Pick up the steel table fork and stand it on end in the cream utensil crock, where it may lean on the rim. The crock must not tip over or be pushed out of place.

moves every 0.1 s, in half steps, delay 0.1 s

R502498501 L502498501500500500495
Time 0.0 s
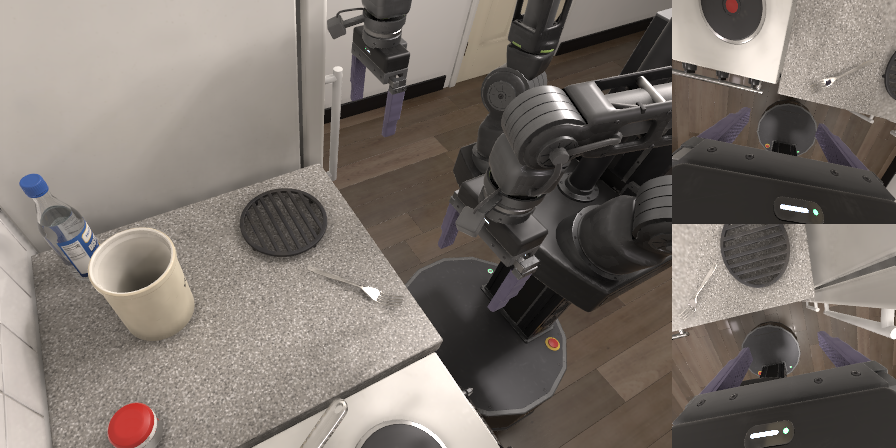C551 R522632423500600500454500589110e598558460 L555638338500600500454500589110e638561347

L490502506500502500500
L470508516500508500486
L448516528500514500500
L429522536500518500479
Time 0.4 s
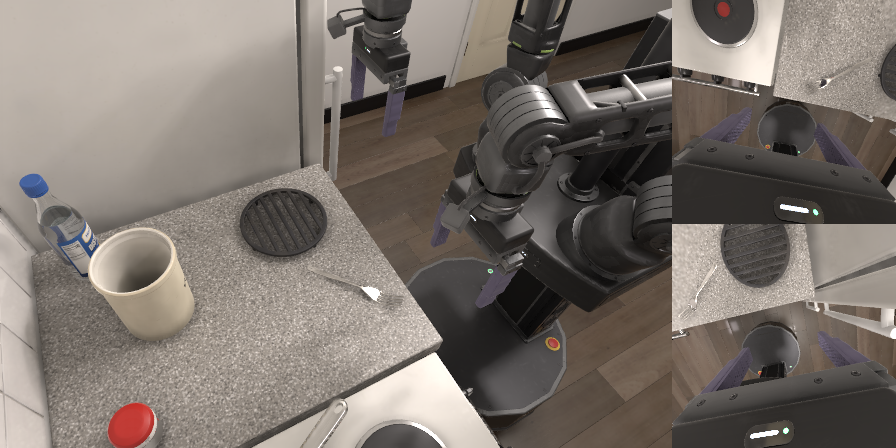C551 R522632423500600500454500589110e598558460 L548640341500600500460500591097e631561350

L416526543499522502500
L413528544499524502485
L412532546499526502500
L411536545501528503481
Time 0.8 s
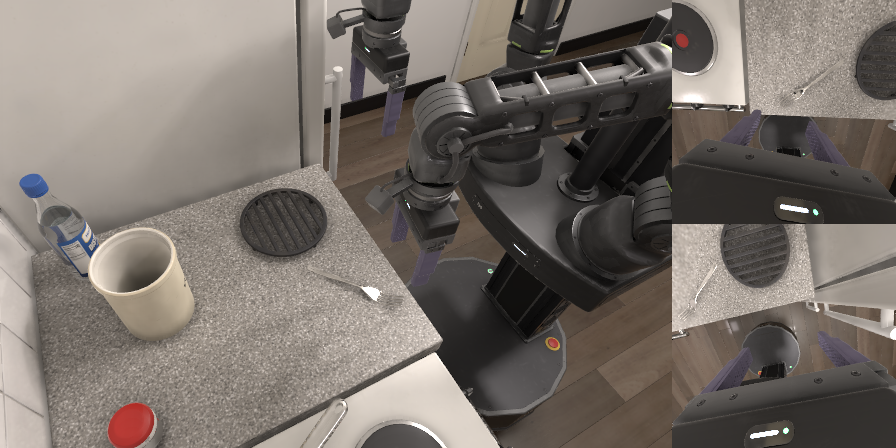C551 R522632423500600500454500589110e598558460 L529647351501600500477500597073e612567356

L412538541501532503500
L415542541499534502478
L420550540499538502500
L422558540501542503500
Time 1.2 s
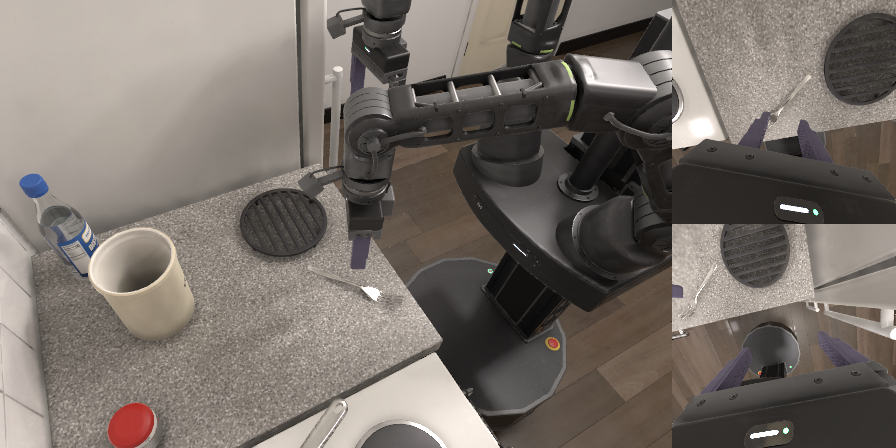C551 R522632423500600500454500589110e598558460 L510657360501600500503500600042e593579361

L435562532501544503500
L451564523499546502500
L469556514499540502500
L487542509501530503500
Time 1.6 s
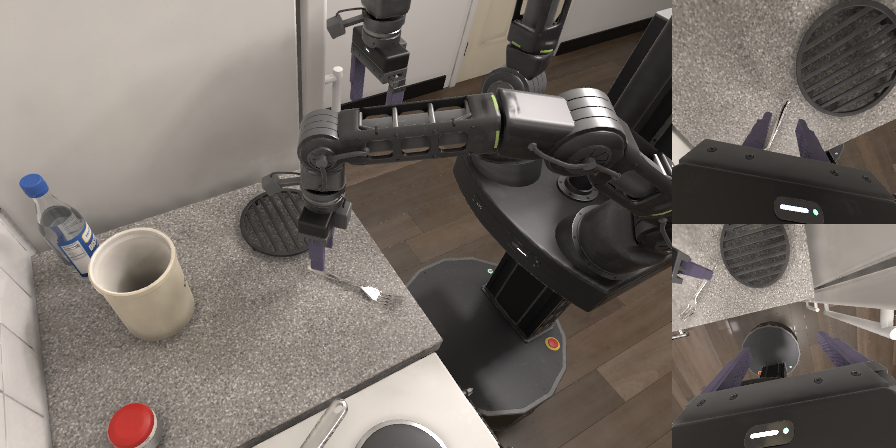C551 R522632423500600500454500589110e598558460 L498670366501600500535500594042e582593364

L497524501501518503500
hold
hold
hold
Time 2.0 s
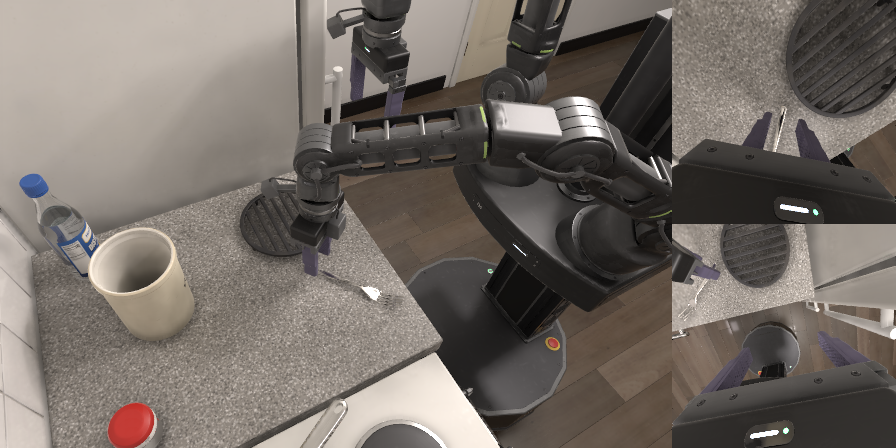C551 R522632423500600500454500589110e598558460 L498674366500600500542500591042e581594363

hold
hold
L504496500
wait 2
L503498499500502500497
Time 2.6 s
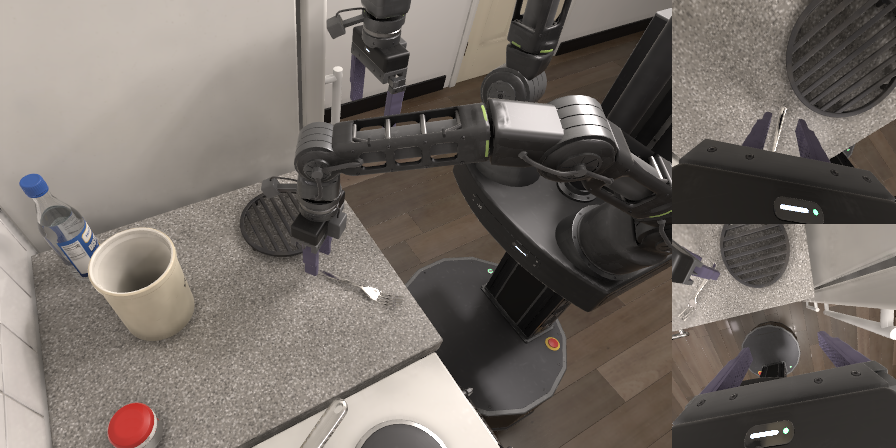C551 R522632423500600500454500589110e598558460 L498673366500600500542500591042e582593363

L501502498
L500506500
L500508500
L501510498500500500495
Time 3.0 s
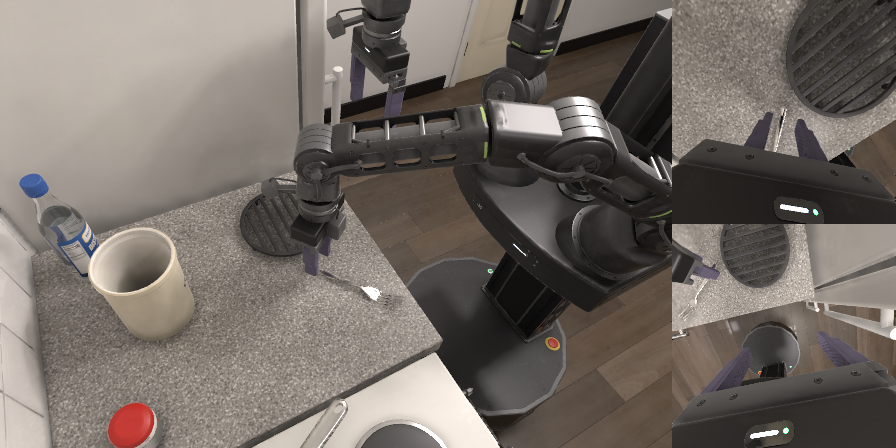C551 R522632423500600500454500589110e598558460 L498675366500600500543500590039e581594363

L499510497
L498508499500500500497
L500508500
L501510498
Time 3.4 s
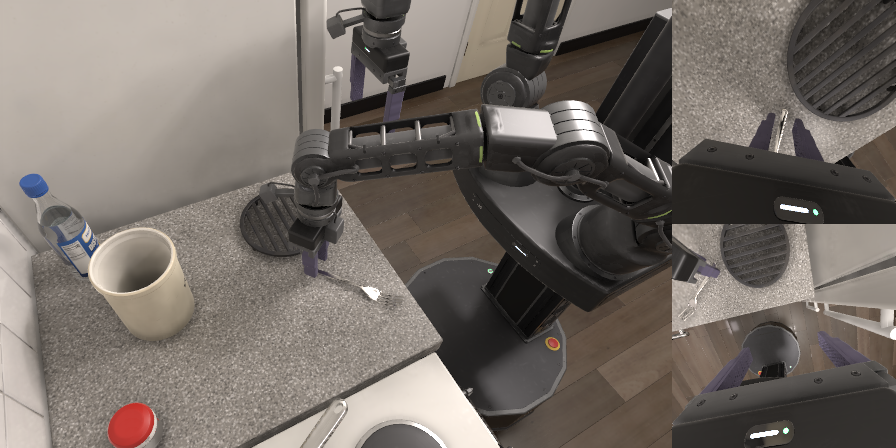C551 R522632423500600500454500589110e598558460 L497677366500600500543500590031e580596363

L501510498
L501510498
L501510498
L503510499
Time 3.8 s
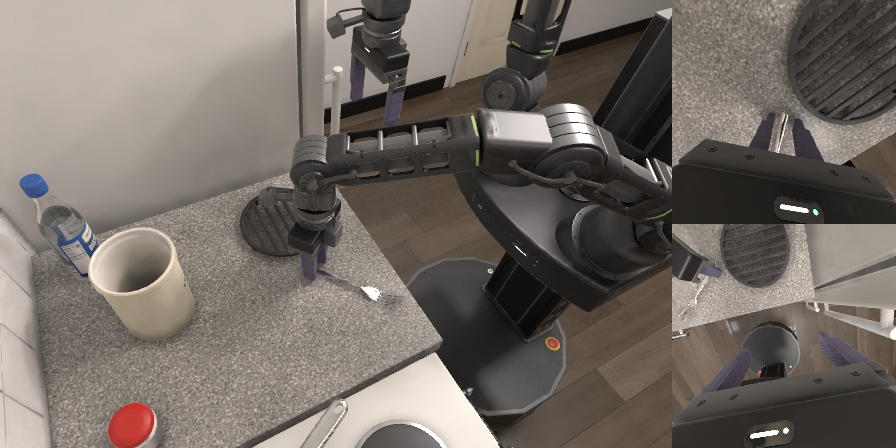C551 R522632423500600500454500589110e598558460 L496679366501600500543500590031e580597363

L502508501
L502506501
L503498499
hold
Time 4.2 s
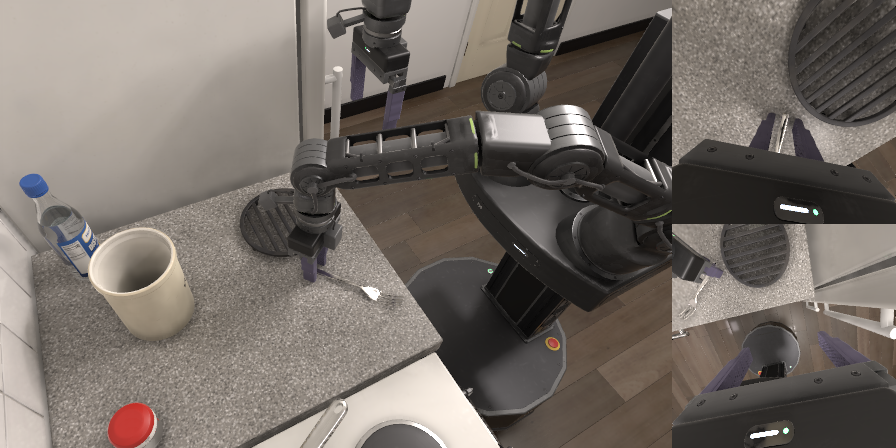C551 R522632423500600500454500589110e598558460 L496680366500600500543500590031e579597363

hold
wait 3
L502498501
L502498501500500500469
hold
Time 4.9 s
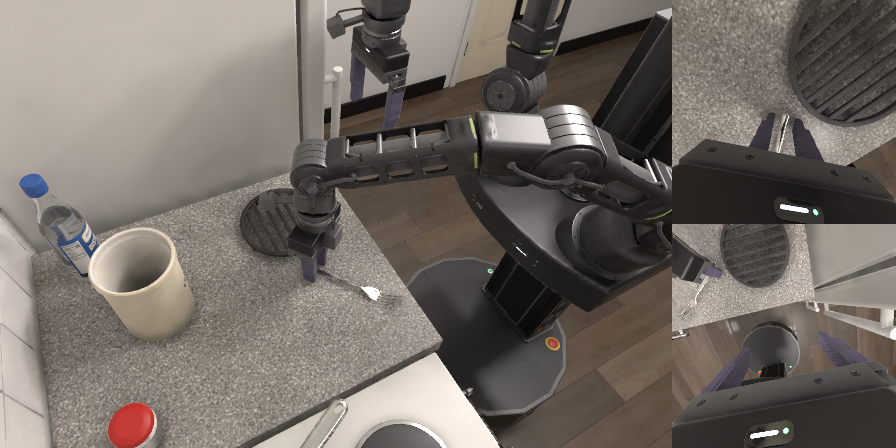C551 R522632423500600500454500589110e598558460 L496680366500600500543500590031e579597363

hold
L503498499
hold
hold
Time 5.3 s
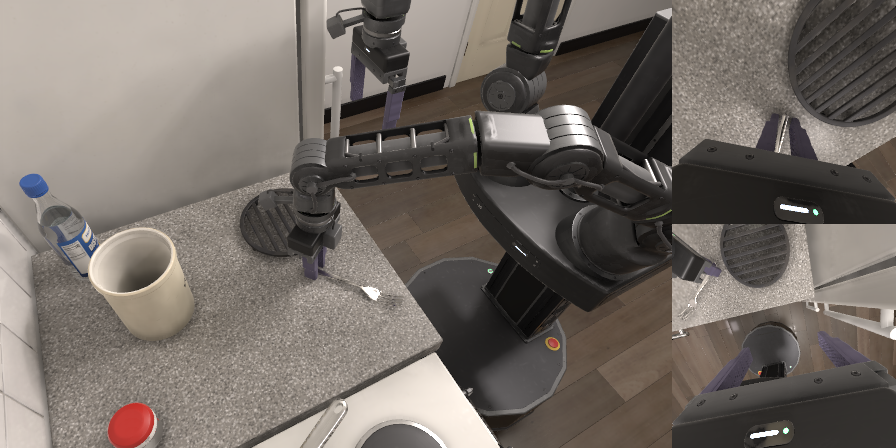C551 R522632423500600500454500589110e598558460 L496680366501600500543500590012e579597363

hold
hold
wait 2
L503478499500500504500
L498454499501498507500
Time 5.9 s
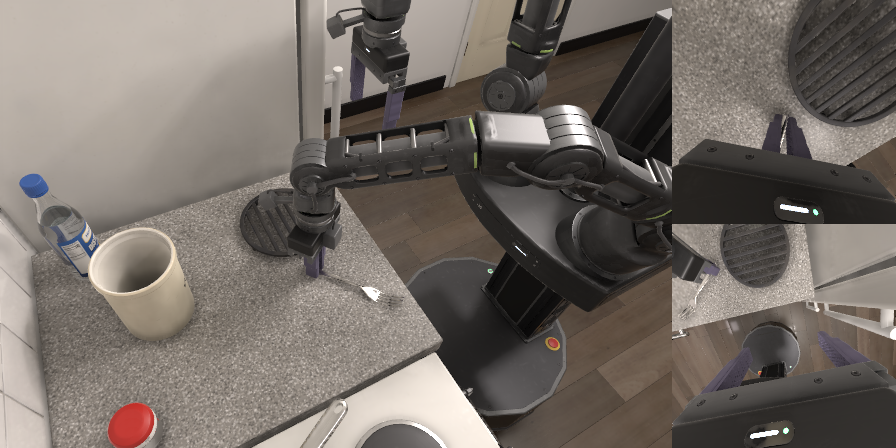C551 R522632423500600500454500589110e598558460 L496679366499600500543500590011e580596363

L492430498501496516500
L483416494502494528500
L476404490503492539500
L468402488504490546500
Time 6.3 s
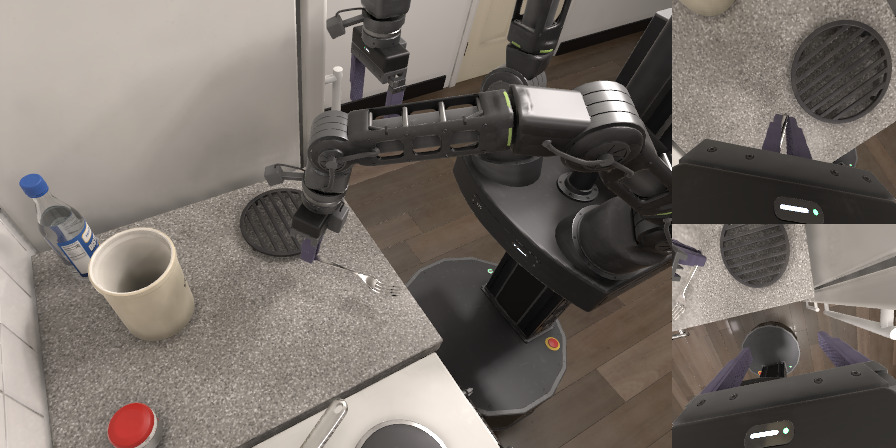C551 R522632424500600500454500589110e598558460 L492661365479598501538507592011e590582360

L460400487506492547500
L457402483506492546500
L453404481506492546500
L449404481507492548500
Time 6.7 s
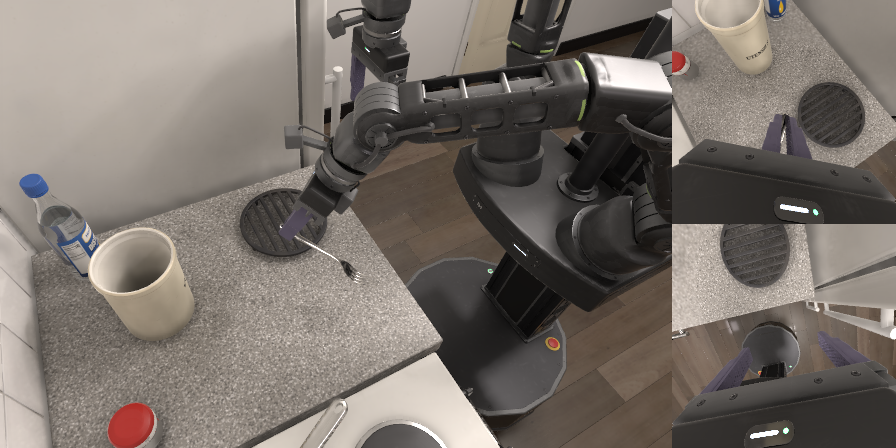C551 R522632423500600500454500589110e598558460 L482640361446584503528515595011e603572357

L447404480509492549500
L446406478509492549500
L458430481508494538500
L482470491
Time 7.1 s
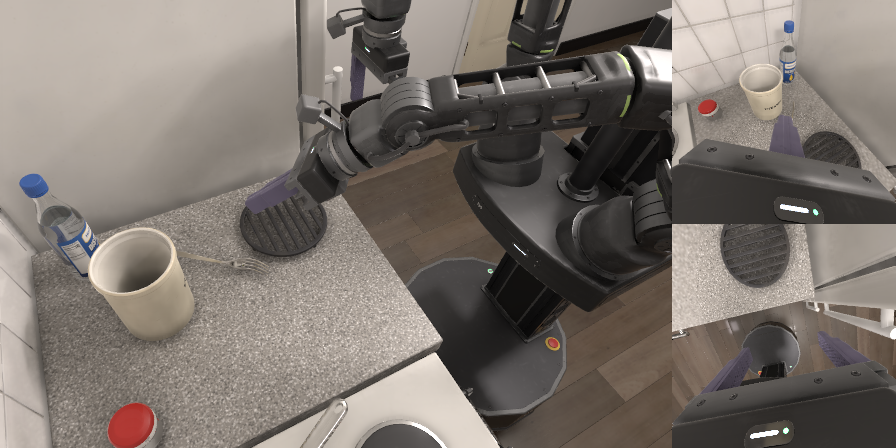C551 R522632423500600500454500589110e598558460 L471621357421562504517516597000e609569353

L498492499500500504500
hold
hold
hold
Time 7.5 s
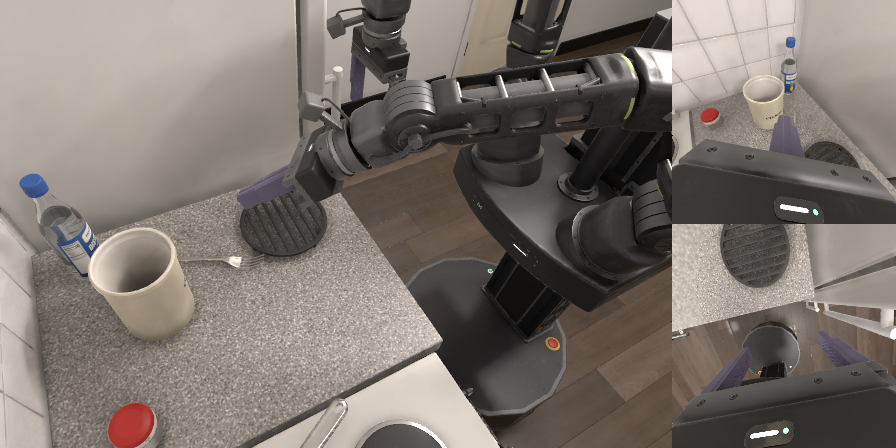C551 R522632423500600500454500589110e598558460 L470621357420560504517516597000e609569353

L492514507501500498510
L480532513503498499519
L470550521504496497500
L463560526504496497534
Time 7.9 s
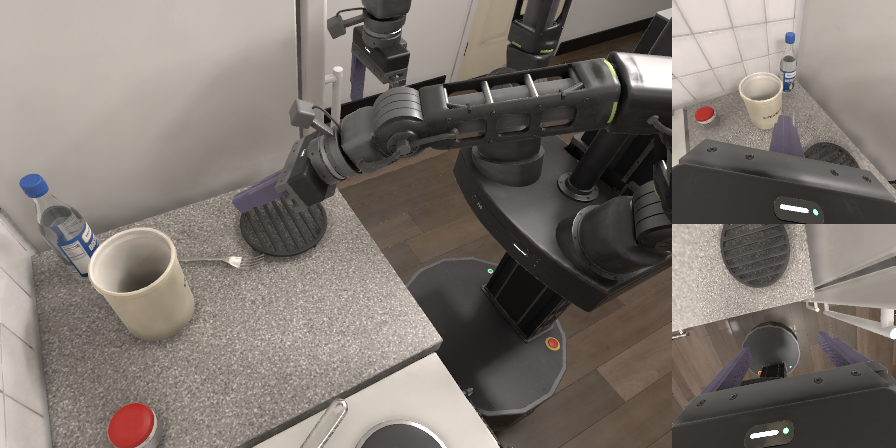C551 R522632423500600500454500589110e598558460 L466627359421561504515514598000e603572355

L458570526505496498500
L456576525506494496531
L459580524506494496500
L461580525506494496500
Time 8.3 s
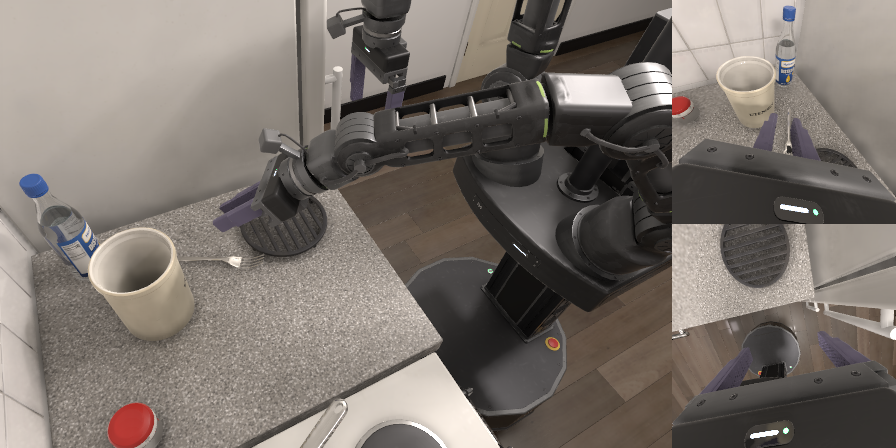C551 R522632423500600500454500589110e598558460 L456644365423564503512509599034e591582360

L465582521507494495500
L469584518507494495500
L475580514506494496500
L481572511506494496500
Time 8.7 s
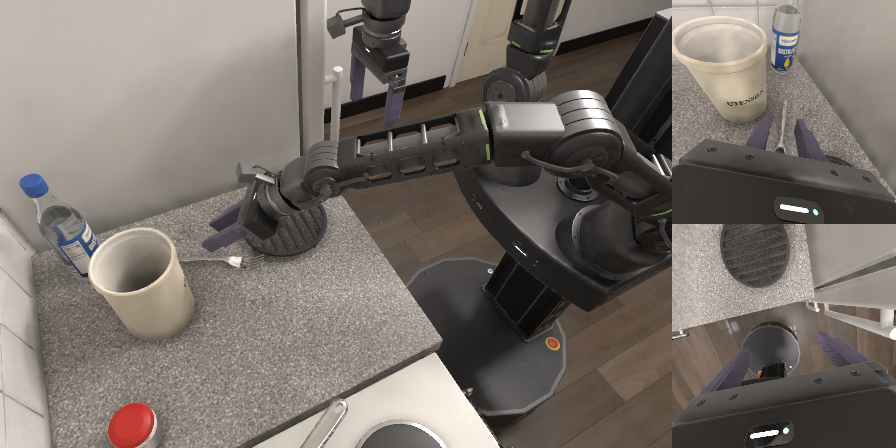C551 R522632423500600500454500589110e598558460 L448663369426567503508504600038e581595364

L488556505506494496500
L496540500505496498500
L500518500
hold
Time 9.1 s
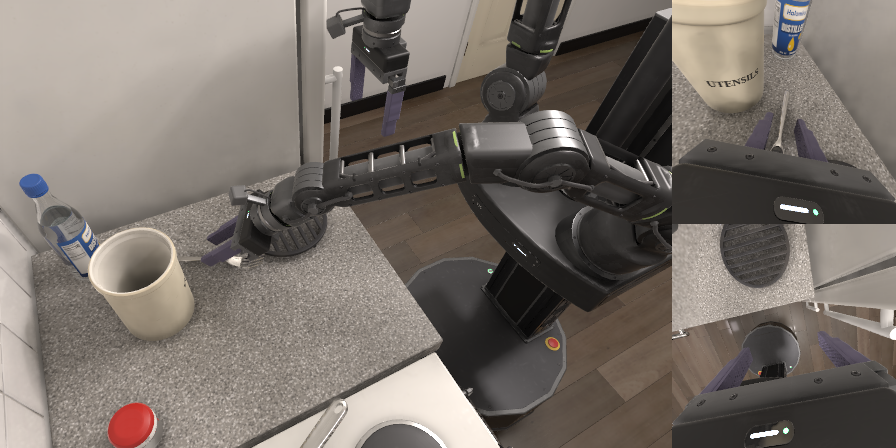C551 R522632423500600500454500589110e598558460 L446673370427568503504500600038e577601365

hold
L503498499
L503500499500500500492
L503510499
L503518499500500500486
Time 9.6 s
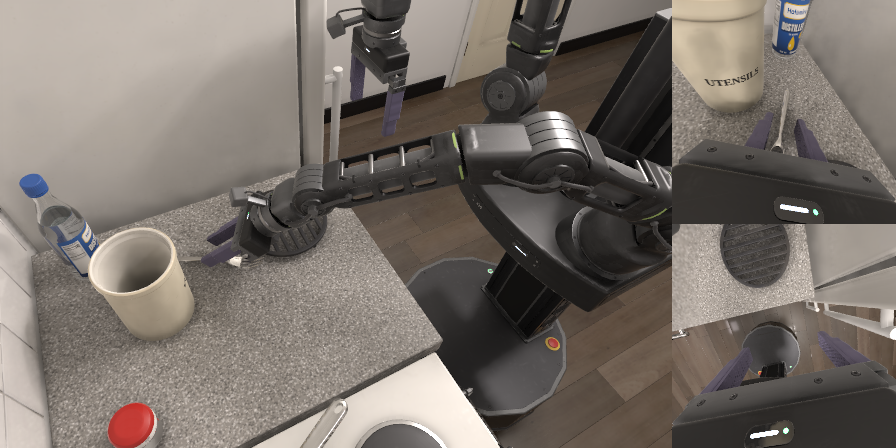C551 R522632423500600500454500589110e598558460 L446673370427568503505500600038e577602365

L503520499
L503516499500500500482
L503512499
L503506499
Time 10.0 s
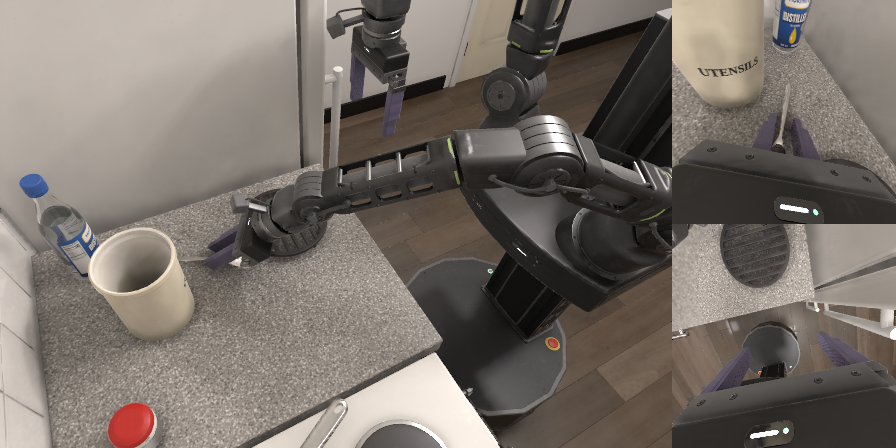C551 R522632423500600500454500589110e598558460 L446678370427568503505500600020e576604365

hold
hold
L503500499500500500480
hold
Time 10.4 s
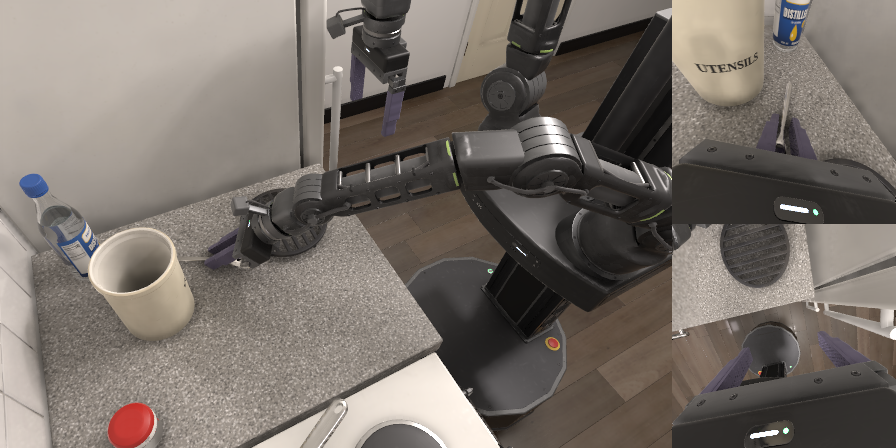C551 R522632424500600500454500589110e598558460 L446678370427568503505500600016e576604365

hold
hold
hold
hold
L520486492
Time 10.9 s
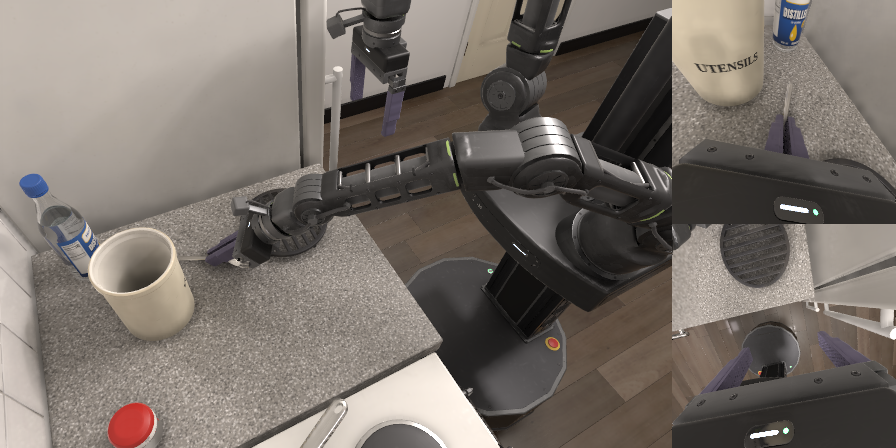C551 R522632424500600500454500589110e598558460 L446678370427568503505500600006e576604365

L540476482
L563466476
L584470470500502500500
L596474469500504500500
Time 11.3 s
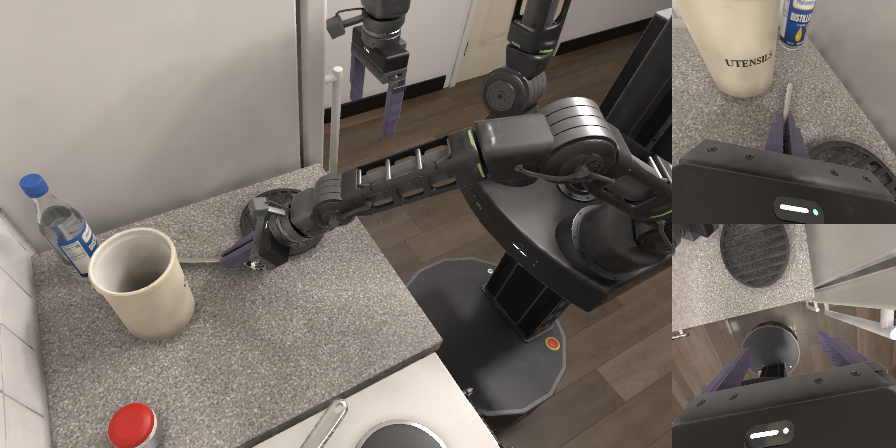C551 R522632424500600500454500589110e598558460 L459673365427568504505500600006e585589361

L600482469501504498500
L603488468501506498500
L605494469500508500500
L604498471500510500500
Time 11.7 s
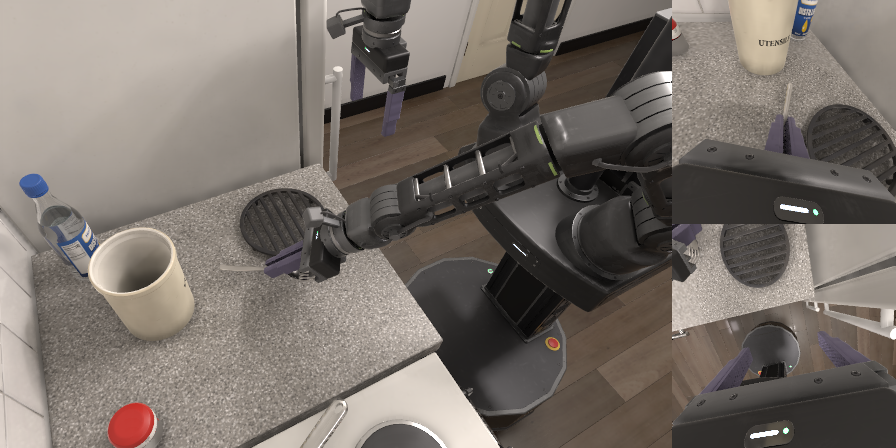C551 R522632423500600500454500589110e598558460 L481671358427568507509500600006e601575350

L604502471499510497500
L602506470499510497500
L601510472500510500500
L596518474500510500500
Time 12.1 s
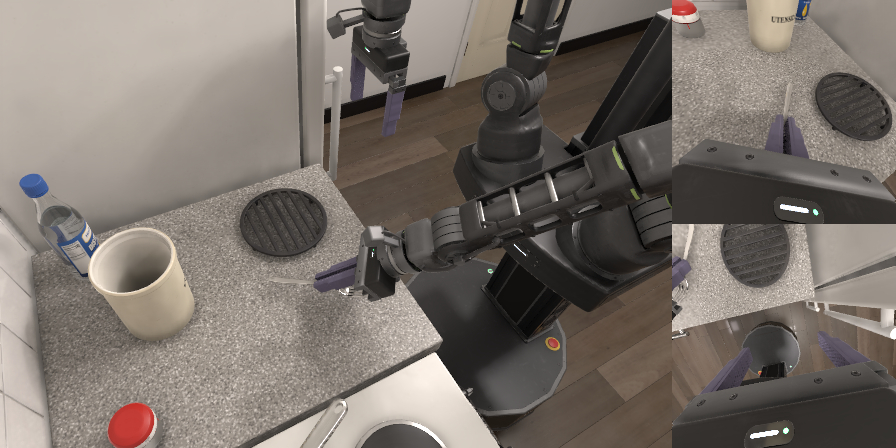C551 R522632423500600500454500589110e598558461 L504672351428568511516500599006e617570337

L586524476500508500500
L564524483500506500500
L541522489500504500520
L521514495
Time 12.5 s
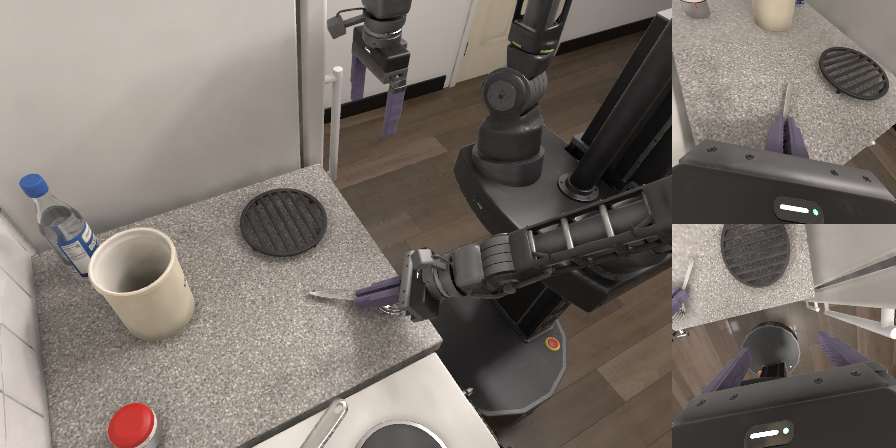C551 R522632423500600500454500589110e598558461 L518678347428568514520501598006e626571329

hold
hold
hold
hold
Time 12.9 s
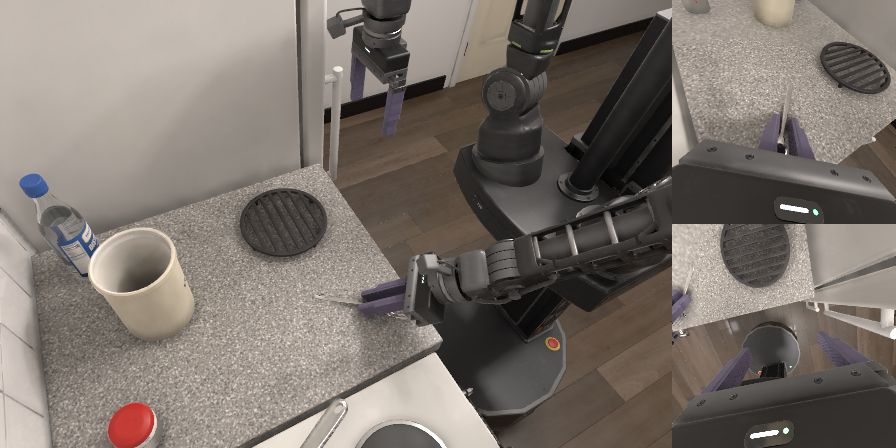C551 R522632423500600500454500589110e598558460 L519678347428568515520501598025e627571328

hold
hold
L500498500501500498510
L493496501498500490500
L485496504496500480500
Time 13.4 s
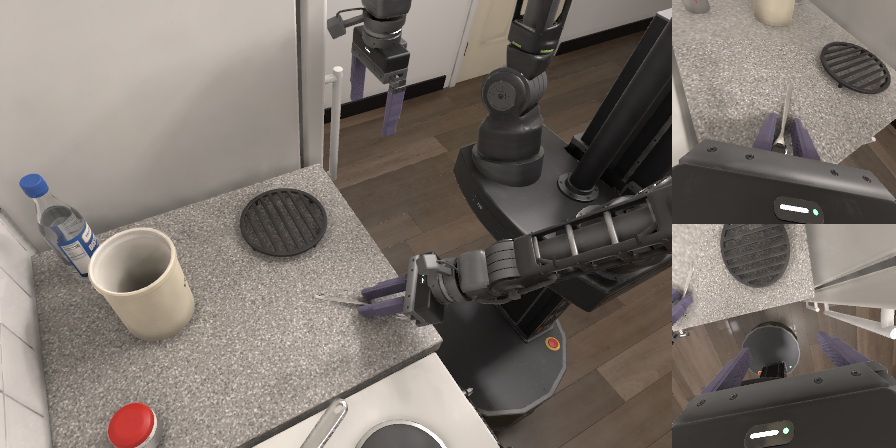C551 R522632423500600500454500589110e598558460 L519678347430569515520500598026e626571329

L477494506495500470500
L472492506492500462500
L469492509490500457500
L467492508489500454500
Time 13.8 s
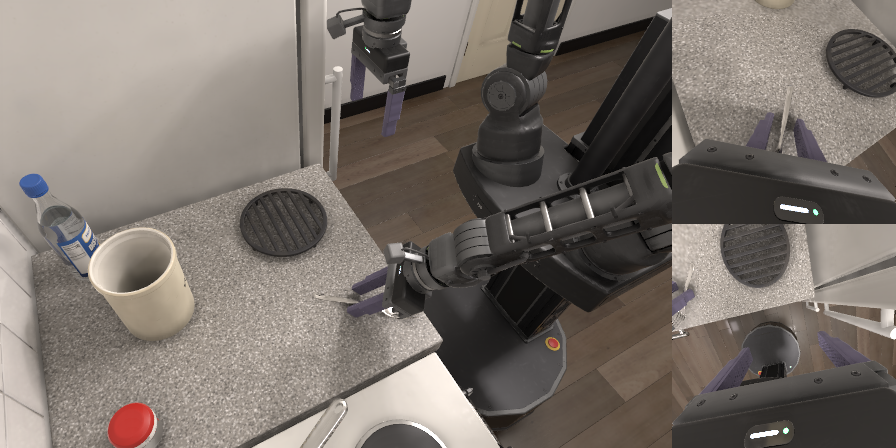C551 R522632423500600500454500589110e598558460 L513677348448585511521500598036e615571336

L468494506487500454500
L469498505489498454500
L470498505490498457500
L475498505490500462500
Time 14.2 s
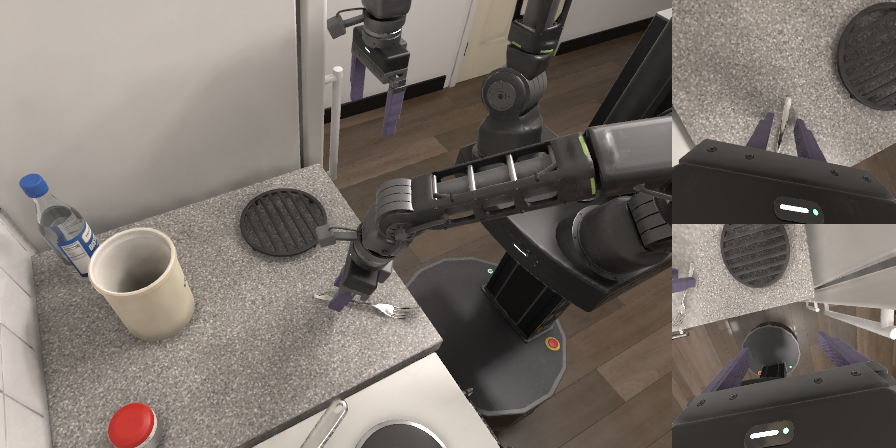C551 R522632423500600500454500589110e598558460 L505677350481598504520500598036e595582344

L482498505493500470500
L487498503496498480500
L495498502498500490500
L501498498
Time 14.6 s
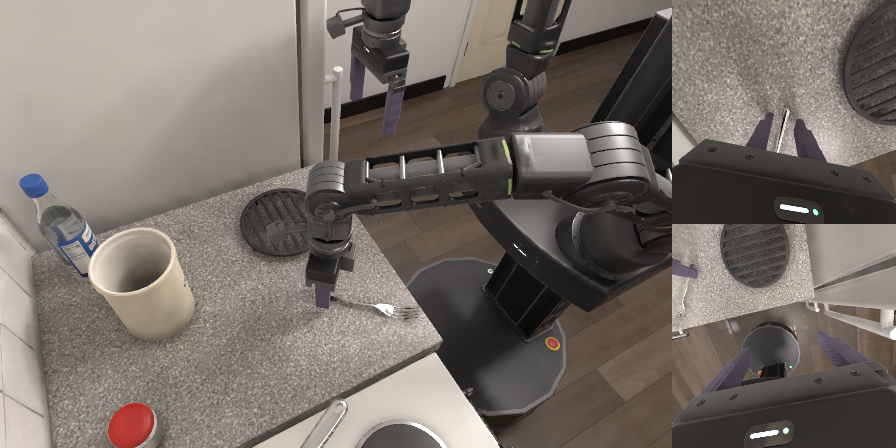C551 R522632423500600500454500589110e598558460 L501677351502600500520500598036e583594350

hold
hold
L500506500499500502494
L500514500499500502489
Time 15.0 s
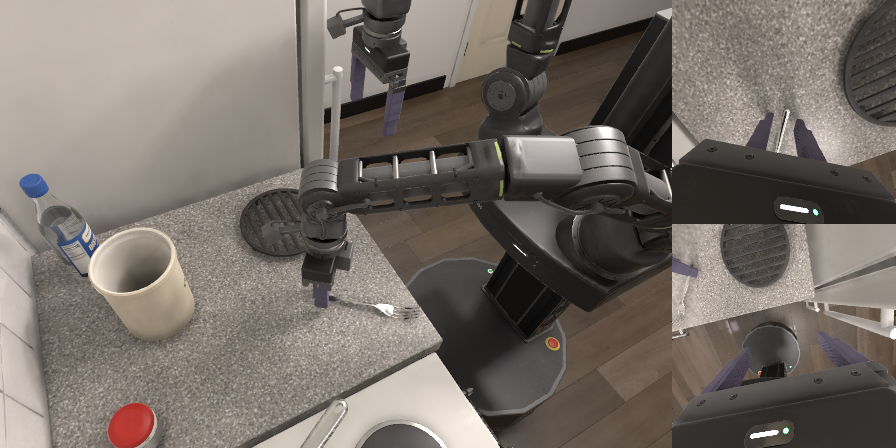C551 R522632423500600500454500589110e598558460 L501677351502600500521500598036e583594350

L502516501
L503512499499500502486
L503508499
hold
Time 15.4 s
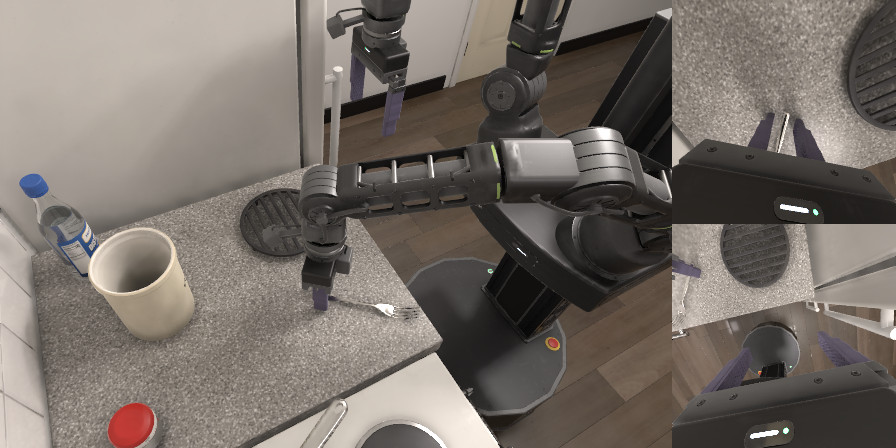C551 R522632423500600500454500589110e598558460 L501680351501600499521501598024e583595350

hold
L502500501500500500478
hold
hold
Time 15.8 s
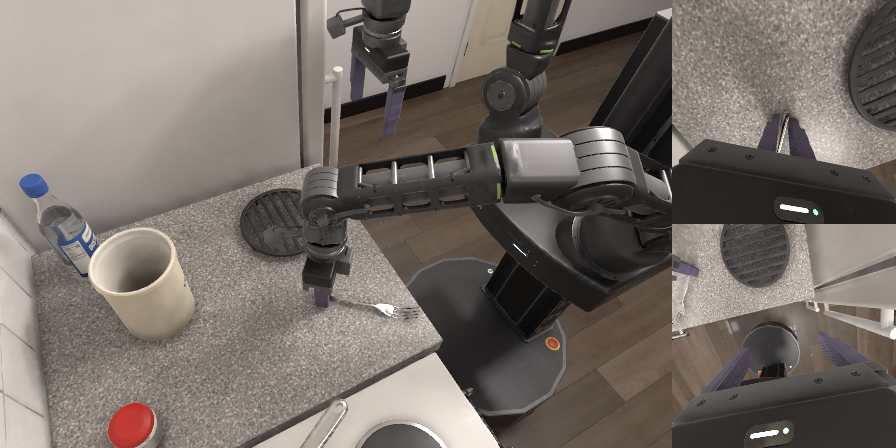C551 R522632423500600500454500589110e598558460 L501680351501600499521501598011e583595350

hold
hold
hold
L501476498501500503500
L498450499501500507500
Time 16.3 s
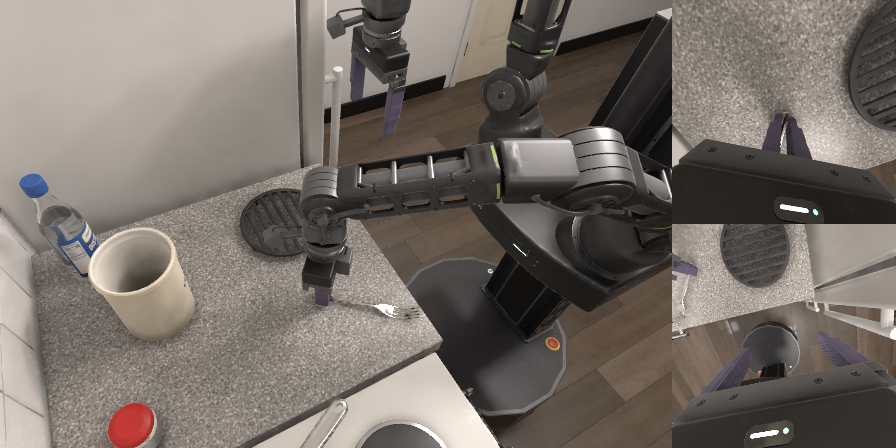C551 R522632423500600500454500589110e598558460 L501679351500600499521501598011e584594350

L488422501501500521500
L478406500501498534500
L468396497503496544500
L458394495505496549500
